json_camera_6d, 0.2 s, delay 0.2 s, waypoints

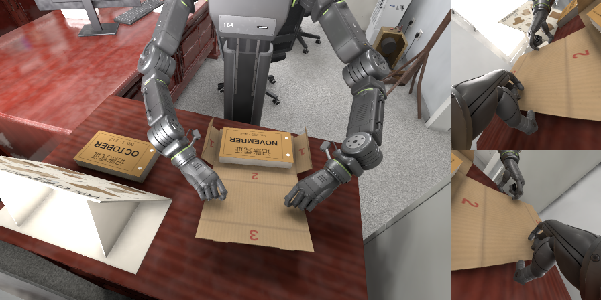R -31 120 612, 20 82 54, 72 25 -65, 29, tips 12 10 91, 13 68 91, 5 36 62, -8 34 56, -18 33 50. L 180 139 598, -28 77 57, 84 -9 54, 30, tips 11 -10 91, 13 -67 91, 5 -37 62, -8 -34 56, -18 -33 50. Base. Camera 1399, 1 -65 -76
{"right": {"position": [-0.031, 0.120, 0.612], "rotation": [0.664, -0.518, 0.539, 0.720, 0.247, -0.649], "gripper": 0.029, "thumb": [0.012, 0.010, 0.091], "index": [0.013, 0.068, 0.091], "middle": [0.005, 0.036, 0.062], "ring": [-0.008, 0.034, 0.056], "little": [-0.018, 0.033, 0.050]}, "left": {"position": [0.180, 0.139, 0.598], "rotation": [-0.469, -0.631, 0.619, 0.837, -0.092, 0.540], "gripper": 0.030, "thumb": [0.011, -0.010, 0.091], "index": [0.013, -0.067, 0.091], "middle": [0.005, -0.037, 0.062], "ring": [-0.008, -0.034, 0.056], "little": [-0.018, -0.033, 0.050]}, "base": [0.000, 0.000, 0.000]}

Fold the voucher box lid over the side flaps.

{"right": {"position": [-0.027, 0.070, 0.595], "rotation": [0.660, -0.405, 0.633, 0.684, -0.025, -0.729], "gripper": 0.028, "thumb": [0.015, 0.012, 0.090], "index": [0.013, 0.068, 0.091], "middle": [0.005, 0.037, 0.062], "ring": [-0.008, 0.034, 0.055], "little": [-0.018, 0.033, 0.050]}, "left": {"position": [0.182, 0.090, 0.579], "rotation": [-0.474, -0.512, 0.716, 0.760, 0.172, 0.626], "gripper": 0.026, "thumb": [0.015, -0.012, 0.090], "index": [0.013, -0.067, 0.091], "middle": [0.005, -0.037, 0.062], "ring": [-0.008, -0.034, 0.055], "little": [-0.018, -0.033, 0.050]}, "base": [0.000, 0.000, 0.000]}
